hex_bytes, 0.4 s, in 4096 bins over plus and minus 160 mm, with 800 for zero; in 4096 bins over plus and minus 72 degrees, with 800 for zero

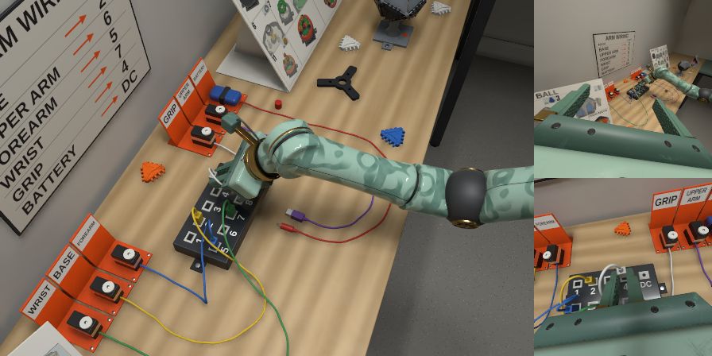R -116 743 531, -65 71 27, 33 -5 94, 14. L -82 422 -36, -32 24 92, 94 18 29, 110. Base. Camera 826, -3 82 58, 100 4 0

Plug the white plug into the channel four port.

7B17F387E80580985EFFF800800800800800800000800800800
